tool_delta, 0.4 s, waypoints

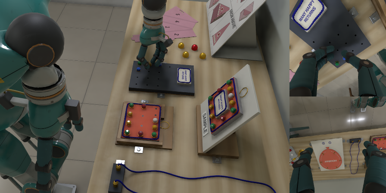R -132 479 365, 0 100 0, 15 0 99, 126, tips 0 -75 146, 12 74 147, -12 74 147. L 45 685 911, 1 100 0, -77 1 -63, 17, tips 0 18 146, 12 -17 147, -12 -17 147. Base. Camera 744, 2 68 74, 100 -3 0

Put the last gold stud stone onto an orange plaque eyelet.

R500500500 L465477513500499500500t500500500i500500500m500500500
